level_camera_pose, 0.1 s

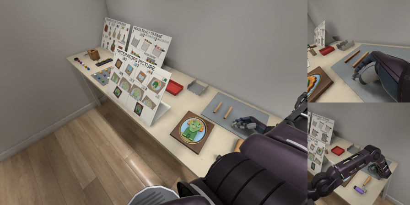R 421 512 323, -76 57 29, 36 0 93, 3, tips 13 27 104, 13 47 105, 6 37 59, -9 34 52, -18 33 48. Base. Camera 552, 0 74 68, 100 0 0
R605628331424557529536500593003t500500500i500500500m500500500r500500500l500500500 B500500500

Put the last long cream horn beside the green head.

R597624331422557525530499595000t500504499i500497499
